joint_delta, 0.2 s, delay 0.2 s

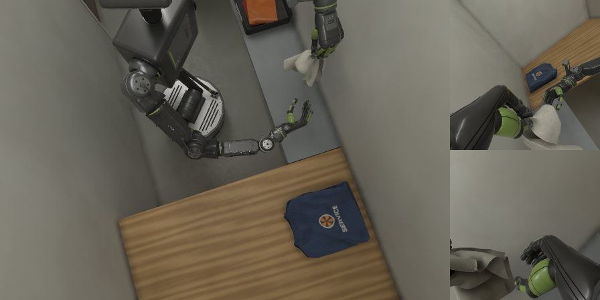R joints 51 21 -48 64 141 -37 2, 614 14 278, -21 97 10, 98 21 1, 32, tips 15 23 124, 21 70 125, 4 70 125, -13 71 122, -28 72 109. L joints 115 37 -85 80 105 -67 3, 564 108 468, 9 -9 -99, -71 69 -13, 0, tips 15 -38 125, 22 -50 126, 7 -50 127, -12 -48 122, -27 -49 109. Torso joints 444. Base. Camera 450 -398 1218, -5 12 -99, 92 40 0

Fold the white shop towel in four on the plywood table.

R482472536488486478501489t500507499i500496500m500498500r500497500l500498500 Lt505462481i497521490m498514493r500501499l500500500
